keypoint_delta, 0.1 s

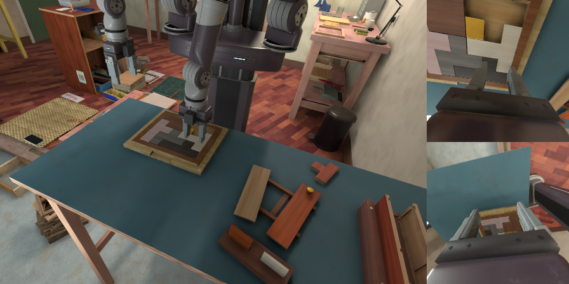R -288 367 775, 1 100 0, 39 0 92, 81. L -27 489 607, -1 100 1, 91 1 -41, 45. Base. Camera 1372, 5 64 76, 100 -8 0

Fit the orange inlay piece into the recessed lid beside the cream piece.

R501500500499500499499500499 L553492492537500479468501520 B500500500
